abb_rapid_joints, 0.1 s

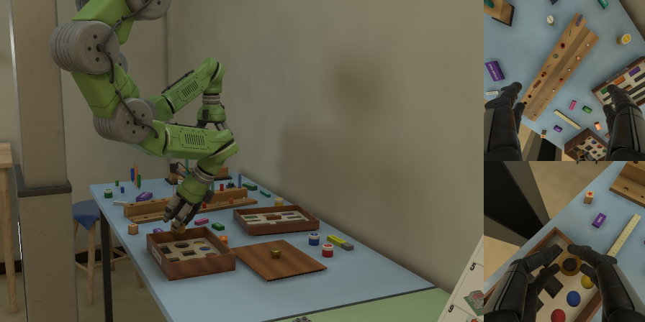R joints -24 -49 66 61 65 -110 13, 212 -1 88, -38 38 -85, 71 70 -1, 10, tips 18 -13 146, 18 13 147, -18 33 147, -18 -15 150. L joints 20 -3 26 95 107 162 -140, 437 329 209, 0 0 -100, 68 -73 0, 126, tips 18 74 147, 18 -74 147, -18 -74 147, -18 74 147. Torso joints 833. Base. Camera -194 -1405 572, 38 90 -21, 92 -39 1
T_ROB_R: MoveAbsJ [-24.4,-49.4,66.3,61.2,65.4,-110.1,12.5], vmax, fine, tool0;
T_ROB_R: g_MoveTo 9.7;
T_ROB_R: Set_thumb [18.4,-13.1,146.5];
T_ROB_R: Set_index [18.4,12.5,146.8];
T_ROB_R: Set_middle [-18.4,32.9,147.3];
T_ROB_R: Set_ring [-18.4,-15.3,149.7];
T_ROB_L: MoveAbsJ [20.2,-2.5,25.6,94.6,107.4,162.2,-139.9], vmax, fine, tool0;
T_ROB_L: g_MoveTo 126.1;
T_ROB_L: Set_thumb [18.4,74.0,146.6];
T_ROB_L: Set_index [18.4,-74.1,146.5];
T_ROB_L: Set_middle [-18.4,-74.1,146.5];
T_ROB_L: Set_ring [-18.4,74.1,146.5];
Set_torso [833.0];
Set_base [0.0,0.0,0.0];

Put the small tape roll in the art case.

T_ROB_R: MoveAbsJ [-24.5,-47.2,63.9,59.6,64.2,-107.7,10.6], vmax, fine, tool0;
T_ROB_R: Set_middle [-18.4,20.5,145.1];
T_ROB_R: Set_ring [-18.4,-2.8,145.6];
